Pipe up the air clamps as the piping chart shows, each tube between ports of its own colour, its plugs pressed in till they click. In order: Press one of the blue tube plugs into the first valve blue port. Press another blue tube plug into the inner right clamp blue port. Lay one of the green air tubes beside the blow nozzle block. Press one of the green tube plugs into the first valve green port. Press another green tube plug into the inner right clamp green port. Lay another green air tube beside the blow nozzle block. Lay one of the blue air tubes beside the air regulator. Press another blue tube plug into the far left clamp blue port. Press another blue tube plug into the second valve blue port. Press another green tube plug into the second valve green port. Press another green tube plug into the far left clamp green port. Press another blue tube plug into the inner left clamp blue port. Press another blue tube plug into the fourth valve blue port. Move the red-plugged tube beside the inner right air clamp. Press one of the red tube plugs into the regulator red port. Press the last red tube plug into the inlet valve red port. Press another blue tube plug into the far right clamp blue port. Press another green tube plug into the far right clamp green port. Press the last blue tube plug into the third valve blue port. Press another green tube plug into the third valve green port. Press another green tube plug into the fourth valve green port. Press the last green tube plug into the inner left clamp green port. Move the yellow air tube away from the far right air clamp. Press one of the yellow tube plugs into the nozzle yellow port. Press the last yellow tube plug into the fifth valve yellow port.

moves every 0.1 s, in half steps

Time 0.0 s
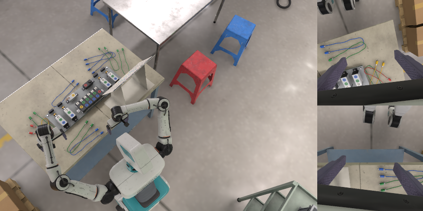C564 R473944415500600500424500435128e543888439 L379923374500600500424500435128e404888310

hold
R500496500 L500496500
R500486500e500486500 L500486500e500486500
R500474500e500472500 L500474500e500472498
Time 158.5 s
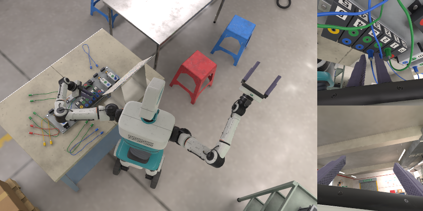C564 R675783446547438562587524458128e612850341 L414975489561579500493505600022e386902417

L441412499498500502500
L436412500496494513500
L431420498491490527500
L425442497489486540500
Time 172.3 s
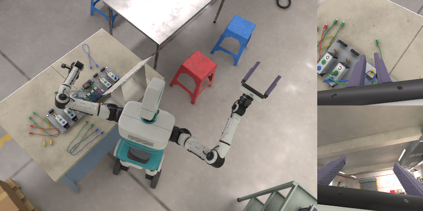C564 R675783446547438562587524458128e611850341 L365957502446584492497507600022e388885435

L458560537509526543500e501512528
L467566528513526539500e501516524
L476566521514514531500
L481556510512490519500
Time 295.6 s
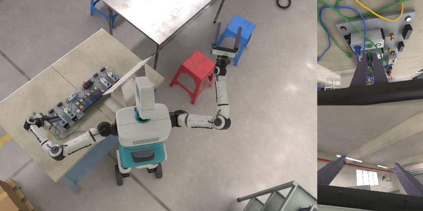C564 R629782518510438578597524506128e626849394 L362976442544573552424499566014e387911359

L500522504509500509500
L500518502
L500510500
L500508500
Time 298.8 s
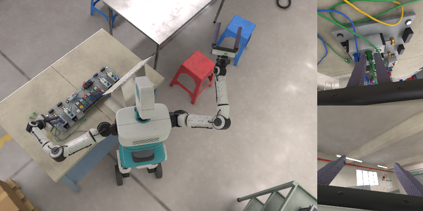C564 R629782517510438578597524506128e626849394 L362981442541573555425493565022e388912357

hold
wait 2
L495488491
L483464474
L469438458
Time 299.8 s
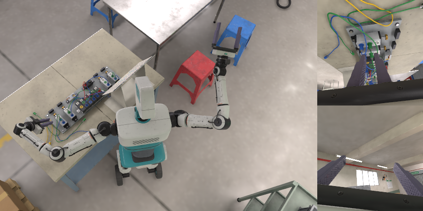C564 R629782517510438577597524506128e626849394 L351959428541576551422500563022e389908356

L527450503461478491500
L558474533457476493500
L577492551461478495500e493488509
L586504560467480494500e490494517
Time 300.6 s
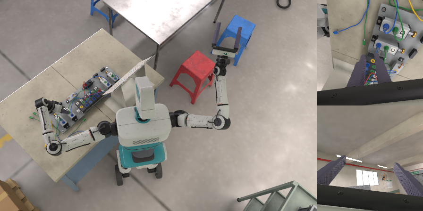C564 R629782517510438578597524506128e626850394 L382954445535592517408530527022e384902364

L599508534466478500500
L601508522466476500500
L604506513466476500500
L600512496462472501500
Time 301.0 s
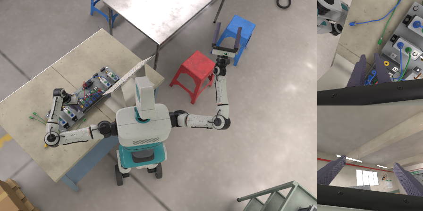C564 R629782517510438578597524506128e626850394 L404955451532595498405532503022e380900377

L590524475458468501500
L560538448456468501500
L521552423458468501500
L491560412460468503500
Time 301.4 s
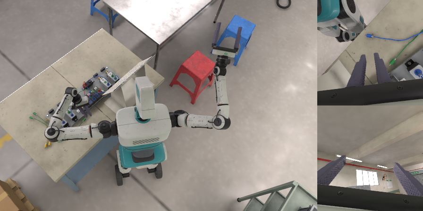C564 R629783518510438578597524506128e626850394 L417964440534591476408526471022e378901383

L477562412459468507500
L479554430460466501500
L491542457462460489500
L500528482469454478500
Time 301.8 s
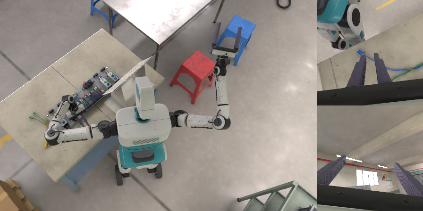C564 R629782517510438578597524506128e626850394 L414975425544580460421514441022e379901380

L503516496477450475500
L504510500479446476500
L504508500479442478500
L504508501478440485500
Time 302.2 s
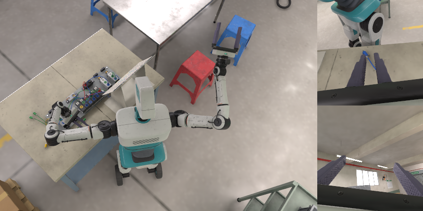C564 R629782517510438578597523506128e626850394 L415978424572563471454513412022e379901378

Re500500498 L502508502475436491500e510492463
L504516501479448494500e508494467
L508528501490470497500
L508528499
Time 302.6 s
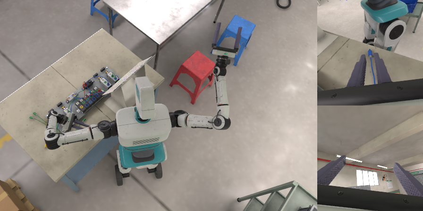C564 R629782517510438577597524506128e626850394 L416982425583556492490500401022e381900373

L504514500
hold
hold
hold
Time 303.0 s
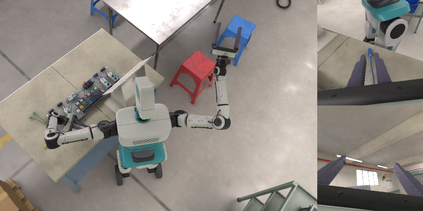C564 R629782517510438578597524506128e626850394 L416984424583556492490500401022e381900374

L524518499500500500508
L548534496
L556538495
L552536496
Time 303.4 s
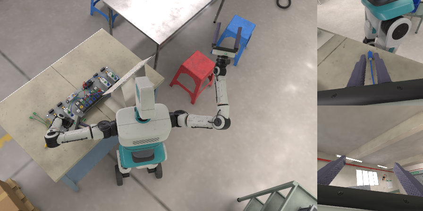C564 R629782517510438578597524506128e626850394 L426991424583556492490500401022e380901375

L544532497
L536528498
L522522499
L508518499
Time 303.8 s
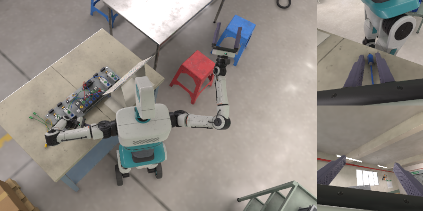C564 R629782518510438578597524506128e626850394 L432996423583556492490500401030e379903378

L502514498
L500508500
L500506500
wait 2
L500506500500500502470
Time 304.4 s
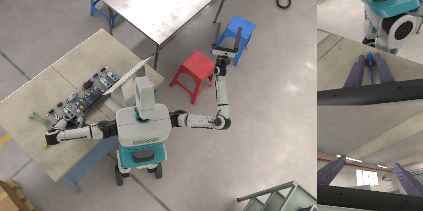C564 R629783517510438578597524506128e626850394 L433997423583555491490500401030e379903380

hold
hold
hold
hold
hold
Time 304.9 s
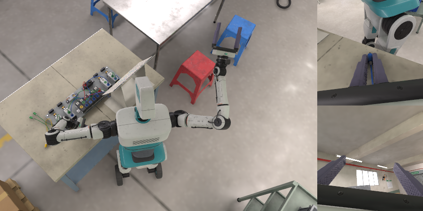C564 R629783517510438578597524506128e626850394 L432997423583556491490500401014e379903379

hold
hold
L500490502502502502500
L500464502506504501500
L499440504522518497500
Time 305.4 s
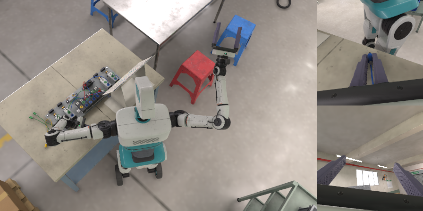C564 R629783518510438578597523506128e626850394 L433994423582556491488502401014e380902377

L497434512546538494500
L495432523560548495500
L490424533560550495500
L489416540558548493500
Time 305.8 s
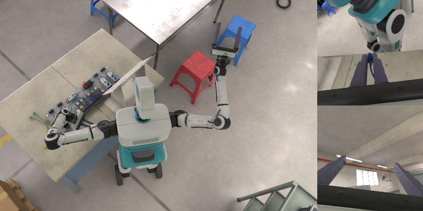C564 R629782518510438578597524506128e626850394 L431978428580558488459540418014e381899372

L487414546556548493500
L488420550556548493500
L486432554558550493500
L485448556560552495500
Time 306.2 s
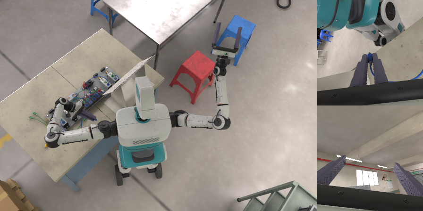C564 R629782517510438578597524506128e626850394 L428961439578561484438569462014e380901377

L485464558562556496500
L485480560562558496500
L483492562562560496500
L483502562560560497500
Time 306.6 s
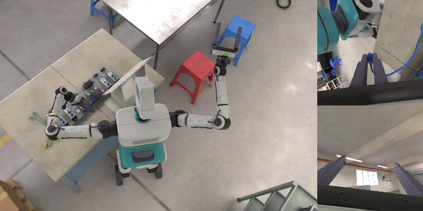C564 R629782518510438578597524506128e626850394 L425956452572567481438574526014e378903390

L483508560560562497500e498500563
L483512562558564497500e500496564
L482514563556564497500
L482516563554566497500
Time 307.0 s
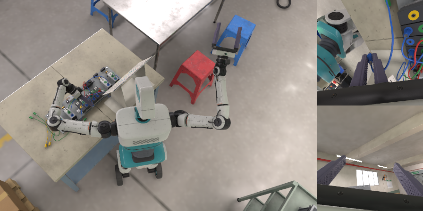C564 R629783517510438578597524506128e626850394 L421958465564574479466552578014e378903405

L481522559554568497500
L482526553552570496500
L483530542548572494500
L482536532544566495500e511504539
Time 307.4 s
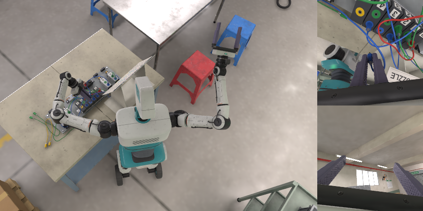C564 R629782517510438578597524506128e626850394 L417963477555580477515518597014e381905418

L481546523536556496500
L480548519524540497500
L484546514
L487534510
